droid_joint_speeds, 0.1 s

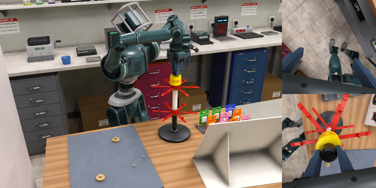R joints 143 30 -131 75 -46 96 152, 488 -234 396, -1 0 -100, 85 -52 -1, 33. L joints -20 126 31 129 -59 74 -129, 328 256 245, 0 0 -100, 0 -100 0, 110. Torso joints 489. Base. Camera 1074 -1482 907, -49 76 -42, 85 53 -3

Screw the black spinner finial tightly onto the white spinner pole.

[0.08, 0.07, -0.04, 0.12, 0.02, -0.09, 0.38, 1.00, 0.00, 0.01, 0.00, 0.00, 0.00, 0.00, 0.01, 0.00, 0.000, 0.000, 0.000, 0.00]
